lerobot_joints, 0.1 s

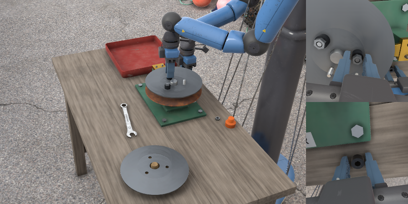R joints -4 -27 103 0 -76 0, 250 -203 15, 0 1 -100, 6 -100 -1, 33. L joints -43 11 90 0 -101 29, 389 -77 142, 0 0 -100, -25 -97 0, 27. Torso joints 806. Base. Camera 971 1186 994, -30 -75 -58, -93 37 1
{"right_j1.pos": -3.7, "right_j2.pos": -26.6, "right_j3.pos": 102.9, "right_j4.pos": 0.3, "right_j5.pos": -76.5, "right_j6.pos": 0.4, "right_grip.pos": 35, "left_j1.pos": -43.3, "left_j2.pos": 11.1, "left_j3.pos": 89.9, "left_j4.pos": 0.1, "left_j5.pos": -100.8, "left_j6.pos": 29.2, "left_grip.pos": 29, "t1.pos": 806.2, "forward.pos": 0.0, "left.pos": 0.0, "turn_left.pos": 0.0}

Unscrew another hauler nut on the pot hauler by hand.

{"right_j1.pos": -3.7, "right_j2.pos": -26.6, "right_j3.pos": 102.9, "right_j4.pos": 0.3, "right_j5.pos": -76.5, "right_j6.pos": 0.4, "right_grip.pos": 35, "left_j1.pos": -43.3, "left_j2.pos": 11.2, "left_j3.pos": 89.7, "left_j4.pos": 0.2, "left_j5.pos": -100.8, "left_j6.pos": 0.7, "left_grip.pos": 29, "t1.pos": 806.2, "forward.pos": -0.1, "left.pos": 0.2, "turn_left.pos": 0.0}
